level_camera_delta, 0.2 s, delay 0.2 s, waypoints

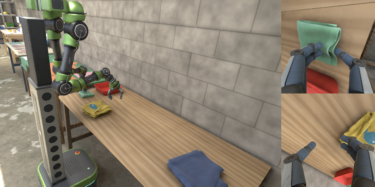R -164 646 1389, 10 99 9, -99 10 -1, 65, tips 0 -42 146, 12 40 147, -12 41 147. L -576 808 1870, 21 93 -30, -56 36 75, 30, tips 0 24 145, 12 -23 147, -12 -23 146. Base. Camera 850, 3 39 92, 100 -7 0

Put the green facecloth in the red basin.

R500500499500499500501t500499500i500500500m500501500 L484500522511500507499t500501501i500500500m500500500 B499500500
